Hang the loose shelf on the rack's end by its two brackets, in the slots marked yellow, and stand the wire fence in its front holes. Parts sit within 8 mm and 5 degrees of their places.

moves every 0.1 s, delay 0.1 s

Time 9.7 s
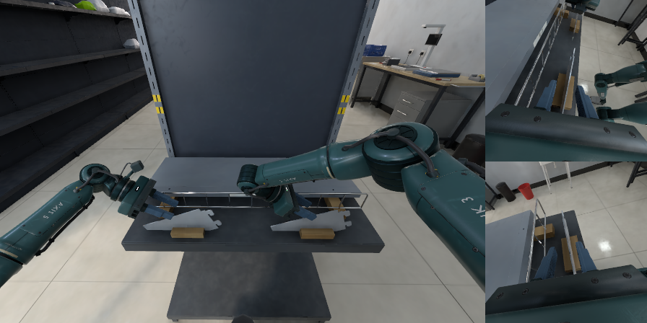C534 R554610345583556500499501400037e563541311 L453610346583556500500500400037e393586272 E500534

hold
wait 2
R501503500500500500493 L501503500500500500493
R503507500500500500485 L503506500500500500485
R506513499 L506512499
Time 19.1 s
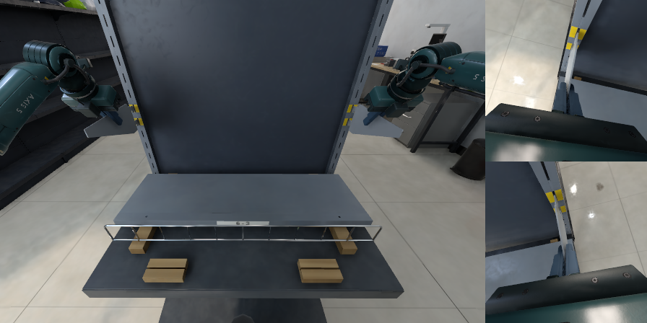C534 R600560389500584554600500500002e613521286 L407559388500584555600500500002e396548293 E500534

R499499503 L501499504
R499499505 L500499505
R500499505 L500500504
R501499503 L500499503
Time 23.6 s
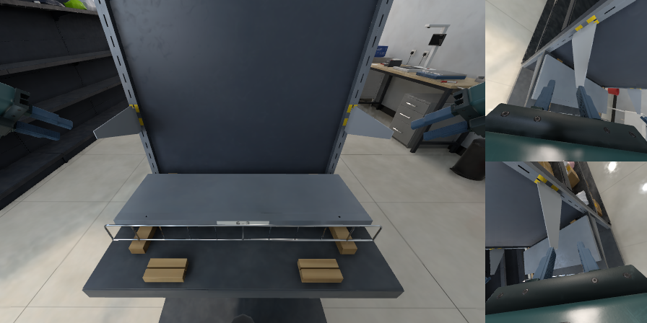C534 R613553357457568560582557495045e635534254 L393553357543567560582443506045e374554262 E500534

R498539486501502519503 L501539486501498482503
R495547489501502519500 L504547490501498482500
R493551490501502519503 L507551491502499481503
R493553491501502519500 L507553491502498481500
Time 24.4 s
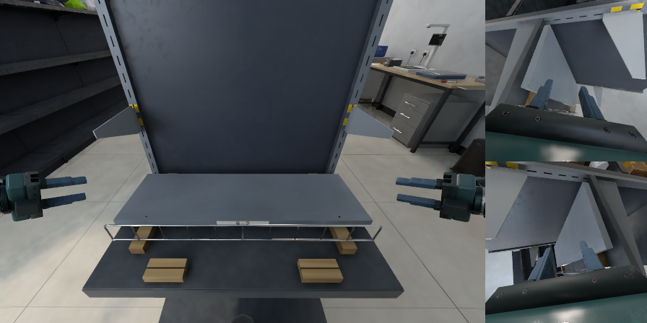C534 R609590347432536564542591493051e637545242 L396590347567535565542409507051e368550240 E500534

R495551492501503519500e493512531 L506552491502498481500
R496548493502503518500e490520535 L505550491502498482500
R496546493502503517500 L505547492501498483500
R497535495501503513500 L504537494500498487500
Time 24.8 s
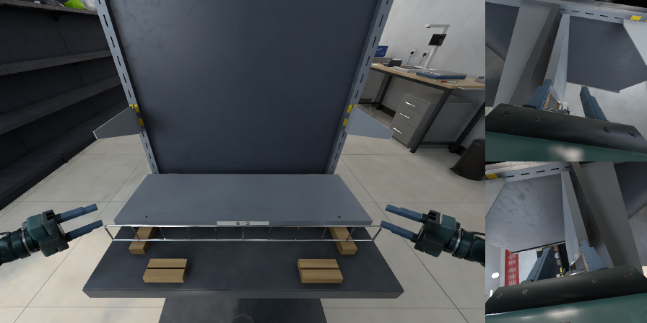C534 R607613344428515567515599494056e635552254 L398612343572514568515401505056e373571240 E500534

R498524496501502509500 L503524496501499492500
R499511498 L502511498501500496500
R499504500500500501500
hold
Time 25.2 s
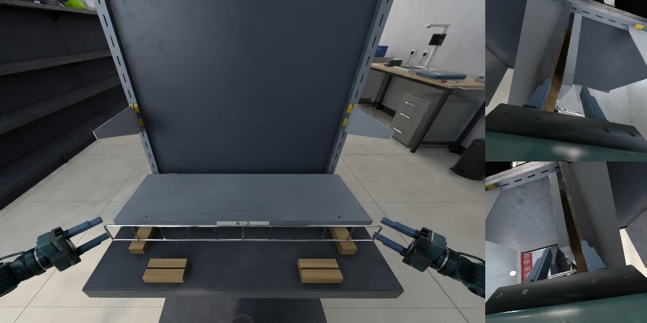C534 R606624342428503570500600496056e630561262 L400623342572503569500400504056e379583242 E500534

hold
R497499502500500500495 L503500503499500500495
R494499506500500500489 L508500506499500500489
R488499511 L515500511
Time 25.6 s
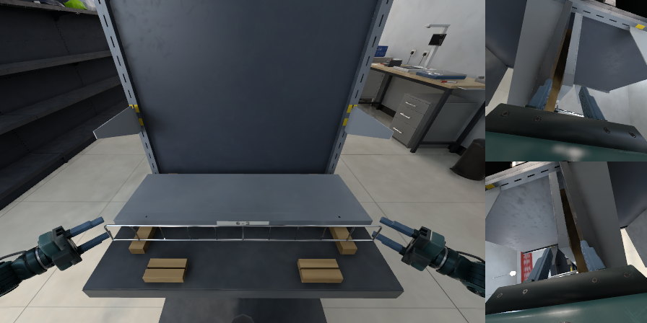C534 R605624342428503569500600496050e630561262 L401623342572503569500400505048e379583242 E500534

R483499515500500500496 L520499516500499500497
R481499516 L523498518
R481499516 L523499516500500500500
R486499512 L517499513
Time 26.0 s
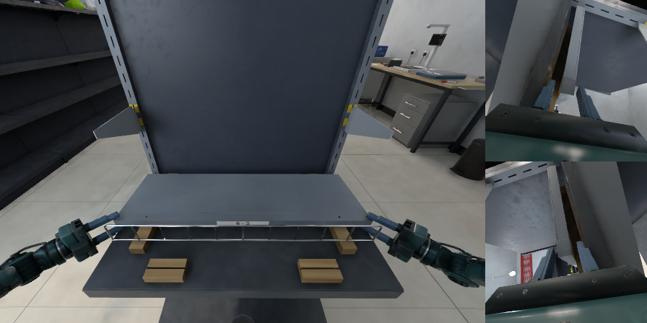C534 R599623348428503569500600496042e629562265 L408623348572503570500400505042e381585245 E500534

R491499508 L511500509
R496499504 L506500504
hold
R500500500
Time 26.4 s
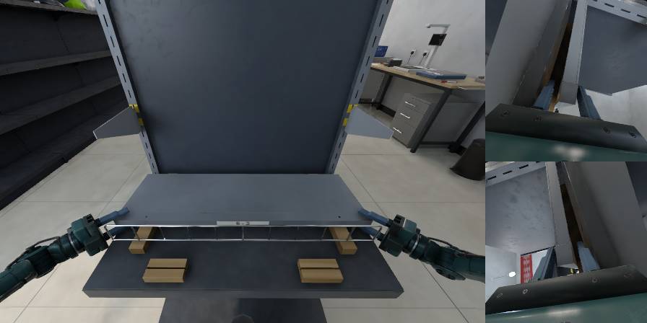C534 R594623352428503569500600496042e628562267 L414623352572503569500400505042e382587247 E500534

R500500500499500500460 L499500500500500500460
R500500500499500500460 L500500500500500500460
R501500500500500500461 L500500500500500500460
hold
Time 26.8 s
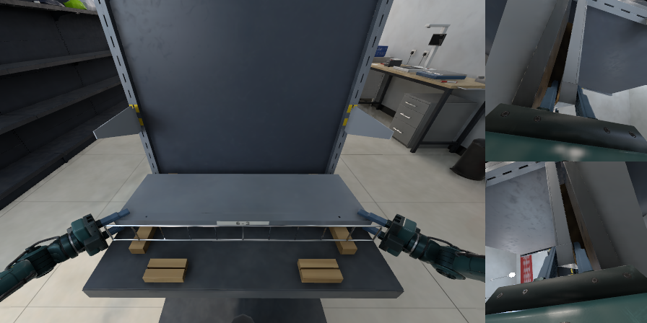C534 R594623352428504569500600495026e628562267 L414623352572503569500400505026e382587247 E500534

R500500500
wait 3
R500496500502500500500 L500497500502500500500
R500490500503500500500 L500490500503500500500
R500476501505500500500 L500477500505500500500
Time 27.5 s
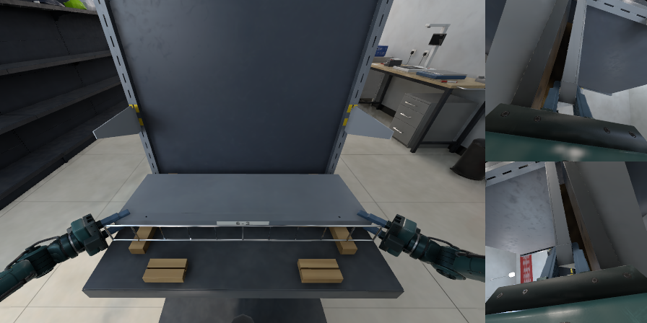C534 R594623351428504569500600495024e628562267 L414623352572503569500400505024e382587247 E500534

R500461501507500500500e509482490 L499461500507500500500
R500452500507500501500 L499450500507500500500
R500447499 L500446499
R501446495 L500446495
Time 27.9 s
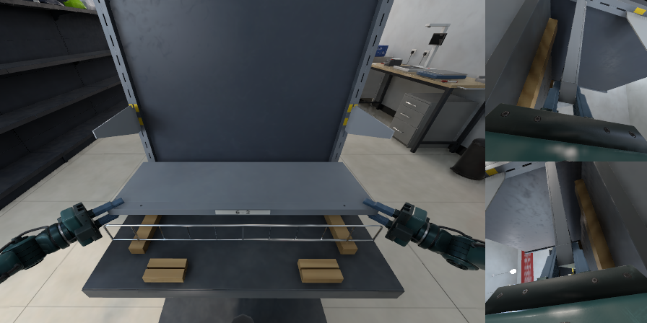C534 R594607352428501569501600500024e632555261 L413607352571500570500400500024e378581244 E500534

R500451489 L500451489
R500466484 L499465484503501500500
R500479480503500501500 L500478481e490470488
R501486479 L500486479e492470490
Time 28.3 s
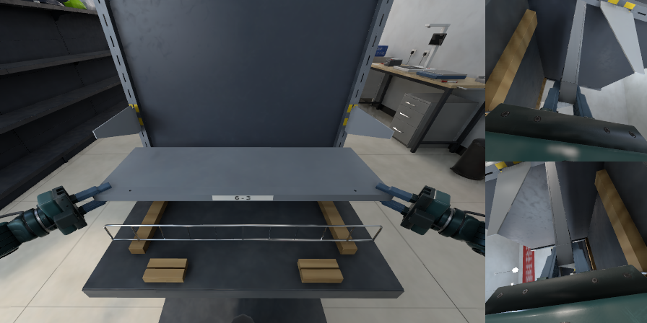C534 R594591347428500570501600500024e636548248 L413591347571500571500400500024e372567238 E500534

R500486480 L500485479e493466493
R500489483 L499489482e495472494
R500493486 L500492486e497484494
R500494488 L501494487e500499490
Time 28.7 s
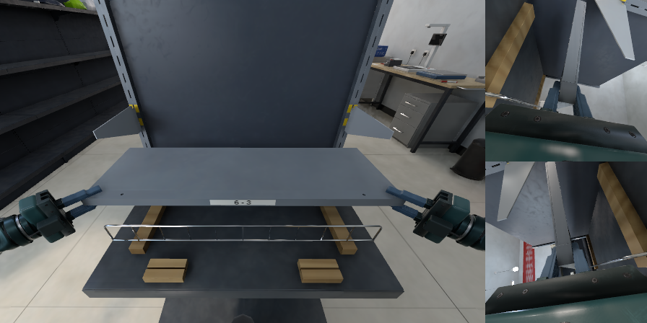C534 R594587340428500570501600500024e638546238 L413587340571500571500400500024e369554234 E500534

R500493489 L501493487
R500493489 L500491487
R499494489 L500494487
R500493489 L500494488
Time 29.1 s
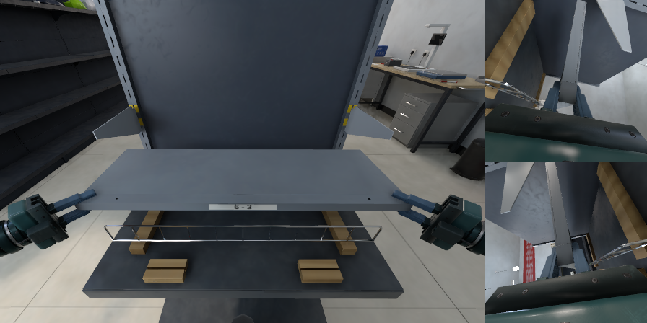C534 R594586335428500570501600500024e638546233 L414586335571500571500400500024e369555228 E500534

R500494488 L500494488e503509486
R500494488 L500493488e504511486
R500492481 L500491480e507513476
R500486465e495498463 L501487464e514517459
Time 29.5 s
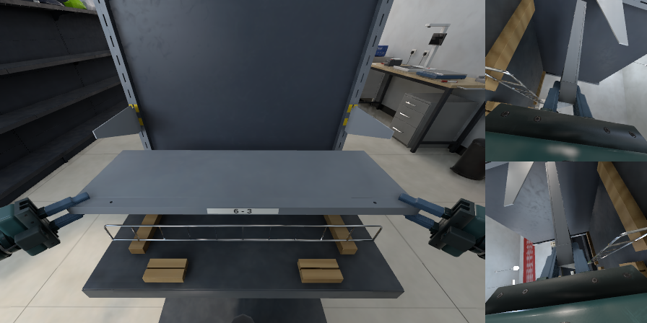C534 R594584329428500570501600500024e638545227 L413584330571500570500400500024e370559221 E500534

R500482452 L501484450e523522445
R500480447 L500480446e530523443
R500479452 L500478451e533522451
R500473461 L501473460e532522463
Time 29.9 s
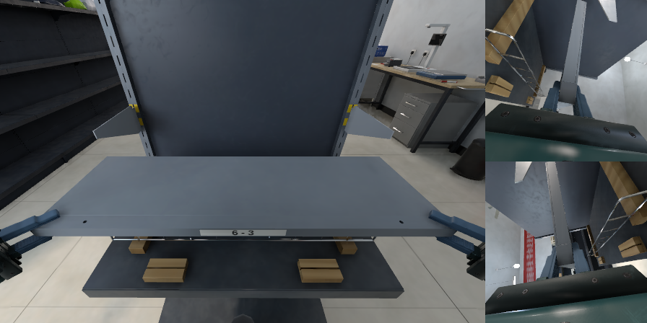C534 R594577310428501570501600500024e634542208 L414577310571500571500400500024e379566200 E500534

R500464472 L501465472e525521478
R500455484 L501455485e515520494
R500449495 L501448495e505520508
R500448501 L500447501e496518519
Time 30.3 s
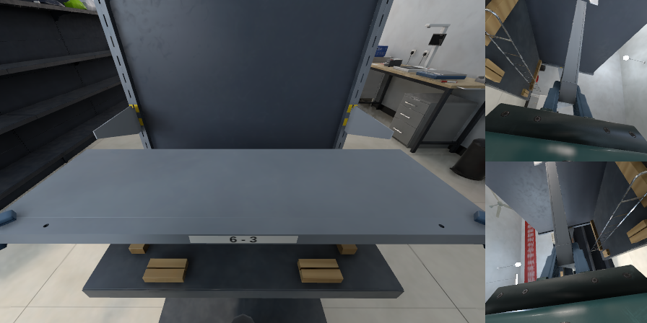C534 R594565300428501570501600500024e626535193 L414565300571500571500400500024e390573188 E500534

R500454509 L500454509e488513526
R500466521 L500467521
R500480535 L500479535
R501492546 L500491546
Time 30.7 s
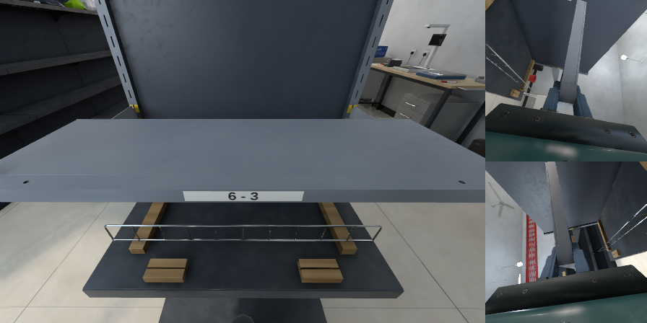C534 R594546306428500570501600500024e625531193 L414546307571500570500400500024e385576198 E500534

R501498552 L501497551
R500500553 L500500553
R500500553 L500499553
R499500553 L500499553
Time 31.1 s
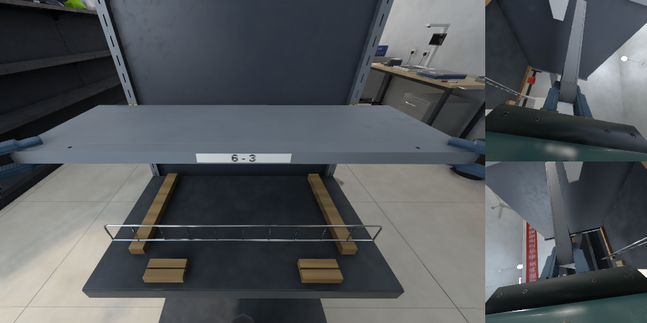C534 R595545328428500570501600500024e634535212 L414545328571500570500400499024e374568215 E500534

R499500550 L500499550
R499499544 L500499543e491455539
R499499537 L500498536
R499498529 L499498529
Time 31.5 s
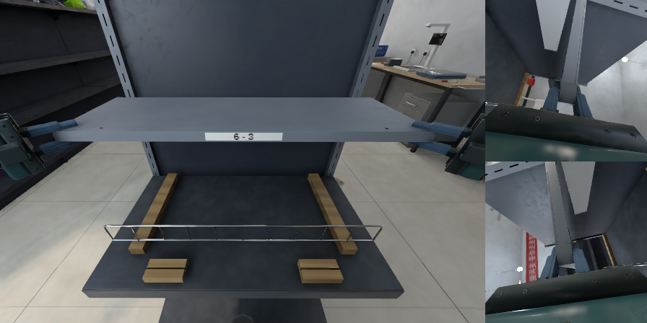C534 R595546349428500569501600500024e638542233 L414546349572500569500400499024e369552234 E500534

R498498521 L499497522
R499497511 L499498512
hold
hold
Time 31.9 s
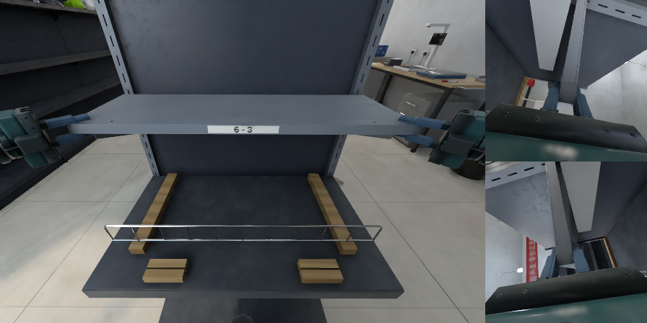C534 R595547356428500570500600500024e637545243 L414547357572500569500400500024e369535244 E500534

hold
R500499502 L500499501
R500501505503500500500 L500502504503499500500
R500504507 L500505506
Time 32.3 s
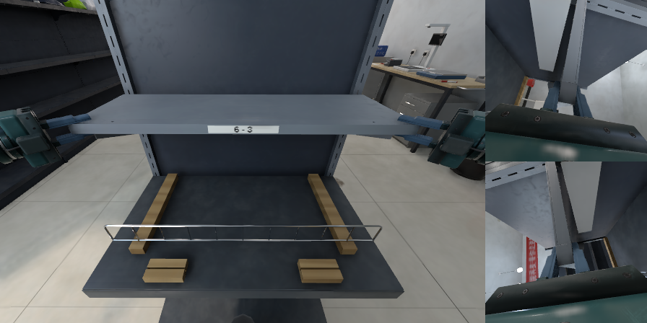C534 R595547357428500570501600500024e637546244 L414547357572500569500400500024e369535245 E500534

R499507507 L500508506503499500500
R500509504 L500509503
R500510501 L500509500
R500509499502500501500 L500509499
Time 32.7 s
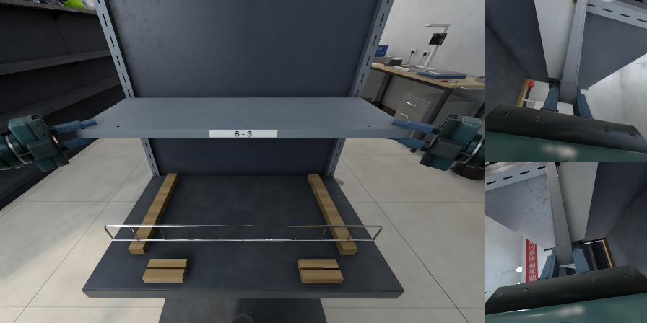C534 R595551360428499569501600502024e637547246 L414552360572499569500400499024e370533248 E500534

R500508499 L500509499
R499506499 L500506499
R499502499 L500502499
R500499499 L500499499
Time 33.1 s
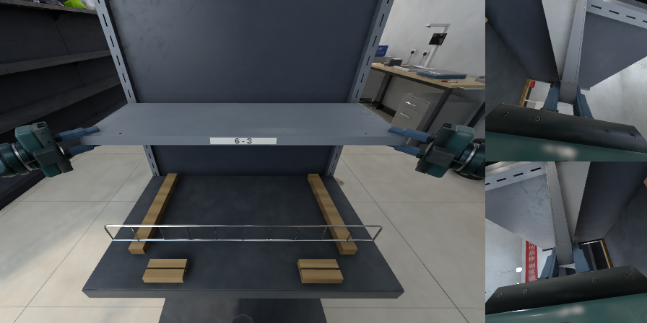C534 R595555360428499569501600502024e637548247 L414556360572499569500400499024e370534249 E500534

hold
hold
R500499500502500500518 L500500499502500500518
hold
hold
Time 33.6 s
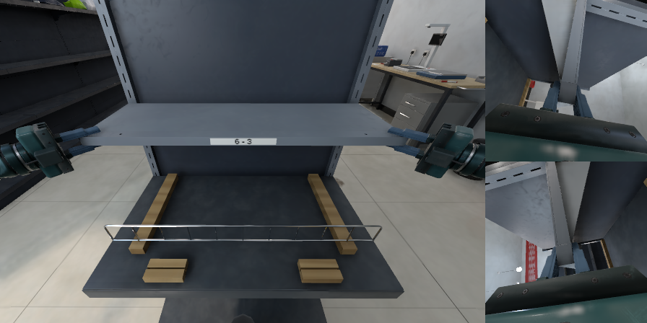C534 R594556360428499569501600502026e637548247 L414555360572498569500400497029e370534250 E500534

R500502500
hold
hold
R502501498500500500505 L498500498500499500505
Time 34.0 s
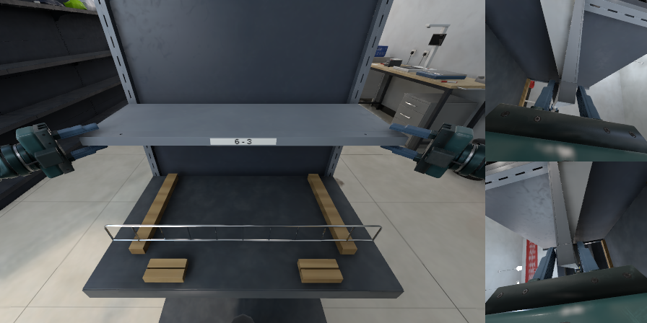C534 R595555360428498569501600504042e637548247 L414556360572498569500400496042e370534250 E500534

R506501494 L494500494
R512500488500500500506 L487500488500500500506
R519500481 L480501481
R521502475498501500500 L478503474498500500500
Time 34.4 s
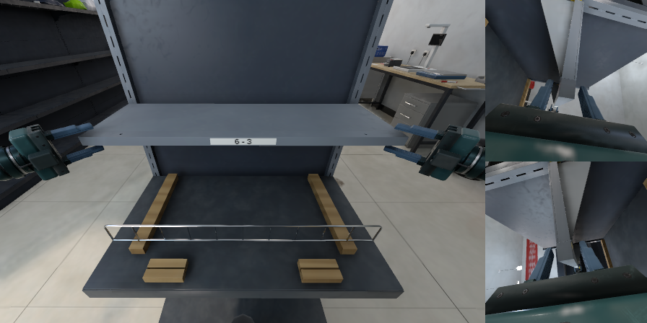C534 R597556358428498569501600504050e637547245 L411556357571498570500400496049e369536246 E500534

R520505470495502500500 L482506469495499500500e498549460
R512510468491503499497 L488512468491497501500e503548460
R503517469487505498500 L496519469487494502500e506532460
R492525474484506497497e497487471 L506524474484493503495e506517468
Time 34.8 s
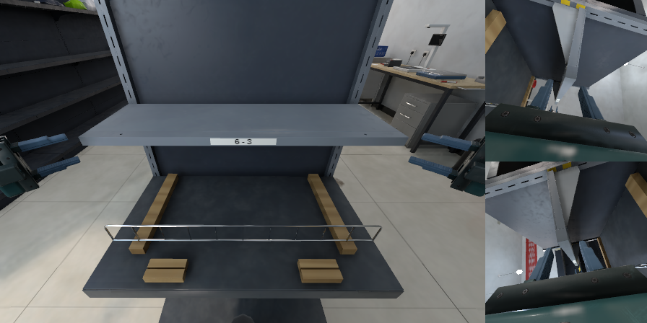C534 R605557347430501571501600499050e638542233 L404558347571501571500400501049e369554231 E500534

R483531481484506497500 L516530481483494503500e504507477
R475536487484506497500 L522535488483494503500e503505486
R471539490483507497500 L526538491483493503500e502502493
R470539491483507497495 L527539491483493503495e500497497
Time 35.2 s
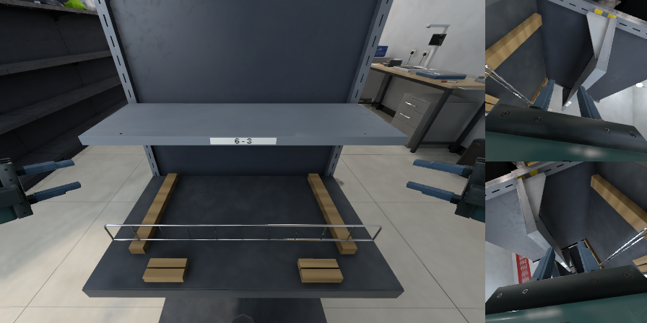C534 R598570337438523575504596473045e637536224 L409571336562523575503404527044e371559220 E500534

R471540491483507498500 L528540491483494502500e498494503
R474535492485506498497 L525535493485495502497e497493507
R481525494489504498500 L518525495489496502500e497494506
R486518495492503499500 L513518496492496501500e498495507
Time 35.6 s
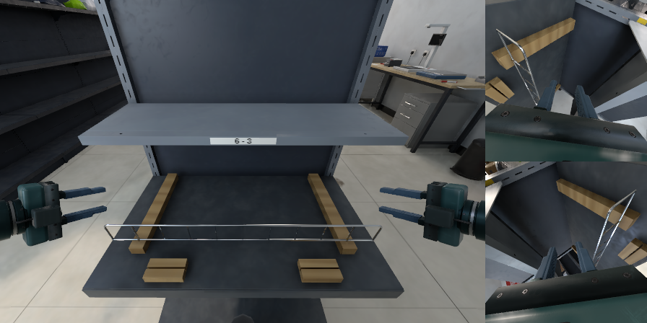C534 R586587333446543573503587451037e637533227 L421587333554543572503413549036e370557221 E500534

R488517496492503499500 L511517495492497501500e498495507
R488517496492503499500 L511517496493497501500e498495508
R488517495493503499500 L512517496493497501500e498496509
R488517495493503498500 L512516496492497501500e498496511
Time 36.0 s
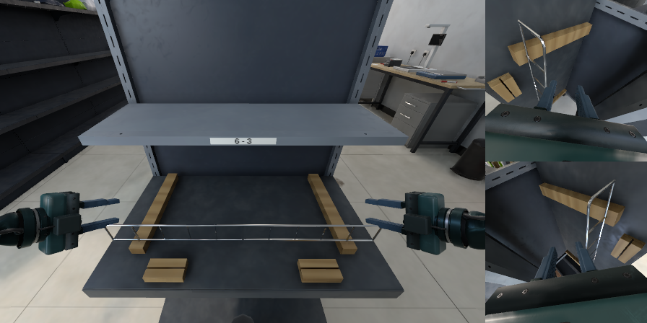C534 R581593332450551570502581442037e636528235 L425593331550551570502418558036e369555224 E500534

R487518495492503499500 L512517496492497502500e498496513
R486518495492503499500 L512518496492497502500
R488516496493502499500 L511516496493497501500
R489514496494502499500 L509512496494498500500
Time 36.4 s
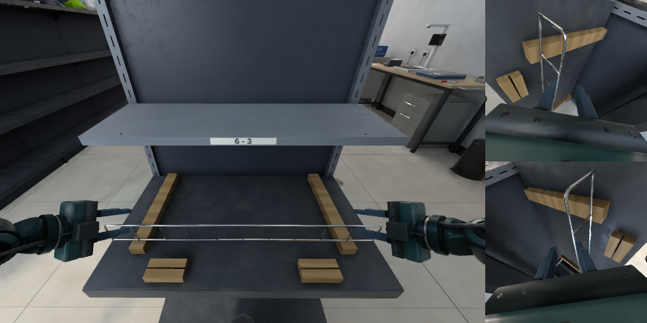C534 R575602329454560566500574433037e634521245 L431602329545560565501426567036e369553230 E500534

R494508498 L505507498497499500500
R498503499 L502503499
hold
hold
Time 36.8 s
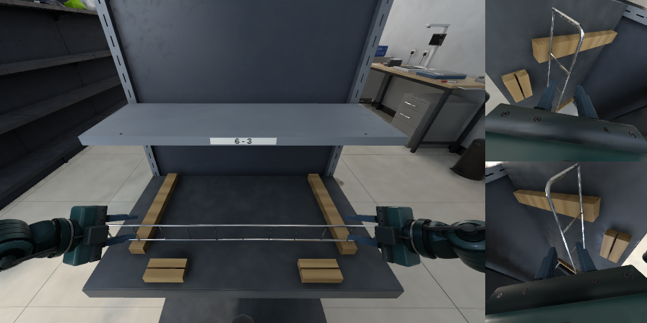C534 R572606328456564563500570429037e632519252 L434605328544564563500430571036e368550234 E500534

R499501502500500500492 L502502502500500500492
R497504504500500500485e497499510 L504504505500500500485
R495508507e496501516 L507508508
R492510510e496506519 L510511510500500501496
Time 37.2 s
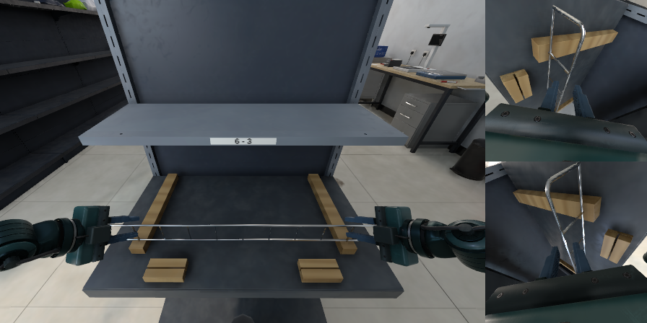C534 R571606329456564563500570429027e631519254 L434606328544564563500430571028e368548237 E500534

R491512511e497509519 L513513511
R492512511e496509519 L513513511
R494508508e497506513 L510510508500500499500
R496505505e498504508 L506506505
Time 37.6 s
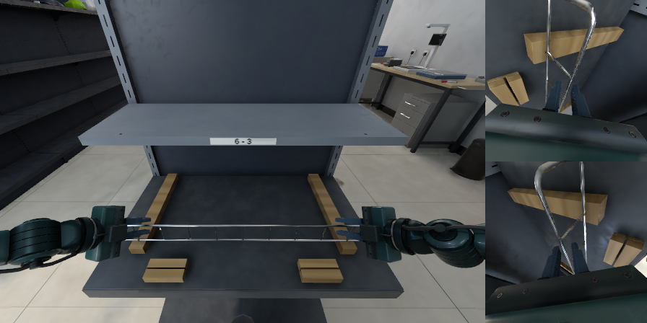C534 R568611333456564563500570429022e629522262 L439611333543564563501430571020e370540251 E500534

Re499502503 L503502502
hold
hold
R500500500500500500478 L500500500500500500480
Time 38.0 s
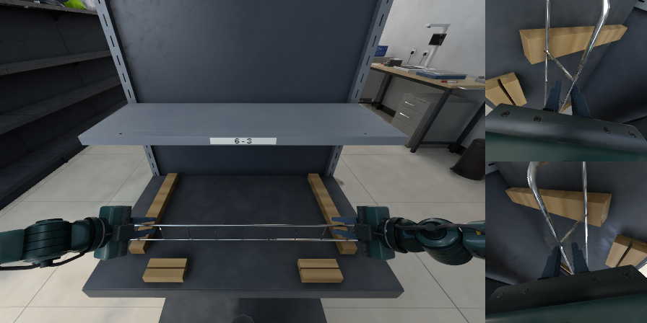C534 R567612335456564563500570429022e629523264 L441613335544564563500430571020e371540254 E500534

hold
hold
hold
hold
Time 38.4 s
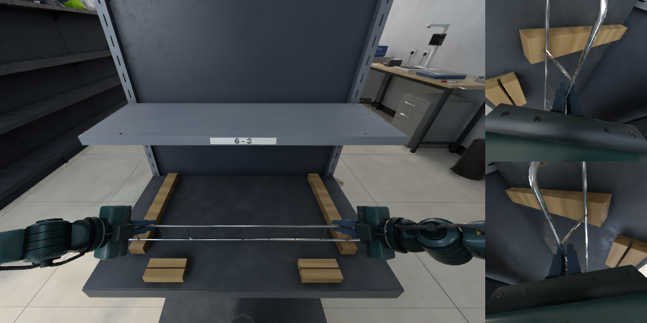C534 R567612335456564563500570429005e629523264 L441613335544564563500430571005e371540254 E500534

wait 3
R500496500 L500497499
R500492500 L500493499e501493500
R500485499 L500485499e500490496
R500478499 L500478499e499488492
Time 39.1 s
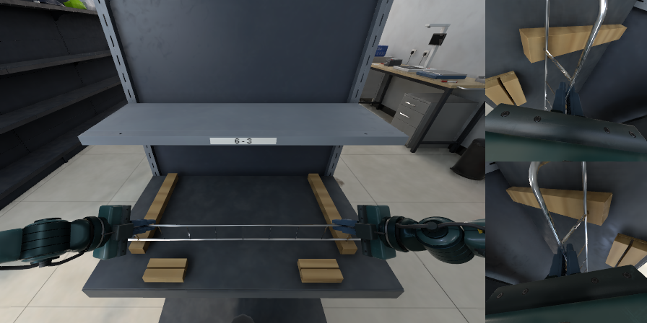C534 R567611335456564563500570429004e628522264 L441612334544564563500430571004e371539254 E500534

R500469499 L499469499e498490486
R500461499 L499461499e497490482
R501454500499500500500 L500454500499499500500e497490482
R501450502 L500449502e498491484
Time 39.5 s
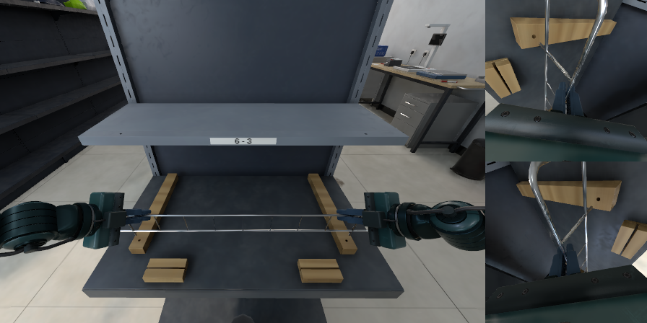C534 R567599334456564563500570429004e626511259 L441599334544564563500430571004e370534248 E500534

R500448504498501500500 L500446503499500500500
R500447505 L500445504499500500500
R501447505499501500500 L500446505499500499500
R501447505499500500500 L501446505499500499500
